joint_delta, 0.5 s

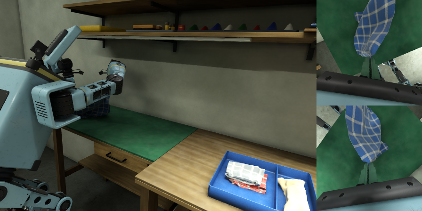R joints 129 7 -75 53 99 -107 -92, 599 -40 187, -17 14 -98, 62 79 1, 2. L joints 138 39 -81 124 101 -89 49, 419 104 187, 17 -15 -97, -62 -78 1, 2. Torso joints 327. Base. Camera -477 -1053 513, 84 47 -27, 50 -86 5

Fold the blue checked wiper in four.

R553579508633620527773498 L524611576466596478208500 T497 B500500500
